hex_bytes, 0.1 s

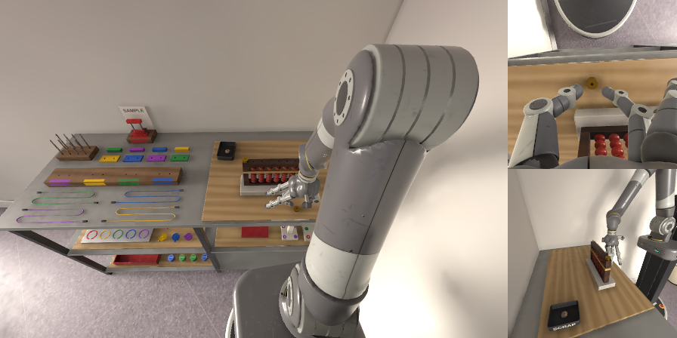R 183 709 424, 0 100 -1, -100 0 9, 33, tips 0 -29 176, 30 125 157, 0 27 178, -30 125 157. Base. Camera 774, 0 76 65, 100 0 0

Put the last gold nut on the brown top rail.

80080080D800800800C7B800800800800800800800800800800800800800800800
